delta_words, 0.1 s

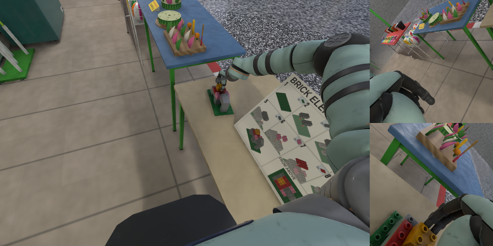R 192 536 589, -1 100 2, -11 -2 99, 33, tips 12 16 104, 18 61 106, 4 62 105. L -464 199 87, 0 100 0, 0 0 -100, 28, tips 13 -11 104, 13 -67 105, 5 -37 62. Base. Camera 608, 2 83 56, 100 -3 0

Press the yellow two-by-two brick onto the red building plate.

R left 2 up 31 near 5 tipaway 0 open 6t501496500i500504500m500504500 L right 0 tipaway 0 close 1i500500500m500500499 B500500500
